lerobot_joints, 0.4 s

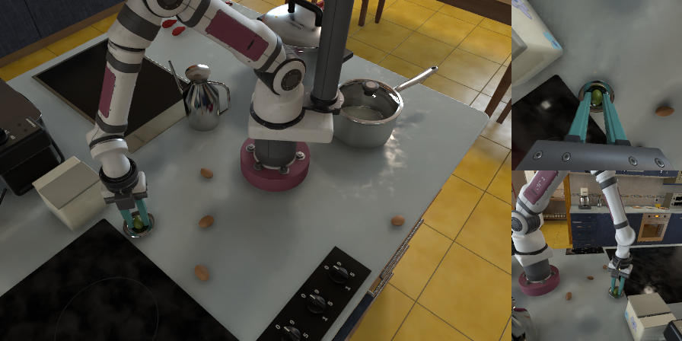R joints 55 38 117 -7 29 -78, 205 -288 19, 0 0 -100, -28 96 0, 21. Camera 679 9 775, -64 -5 -76, -8 100 0
{"j1.pos": 54.7, "j2.pos": 38.2, "j3.pos": 116.9, "j4.pos": -7.0, "j5.pos": 28.9, "j6.pos": -78.3, "grip.pos": 26}

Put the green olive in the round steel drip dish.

{"j1.pos": 54.7, "j2.pos": 38.2, "j3.pos": 116.9, "j4.pos": -7.0, "j5.pos": 28.9, "j6.pos": -78.4, "grip.pos": 45}
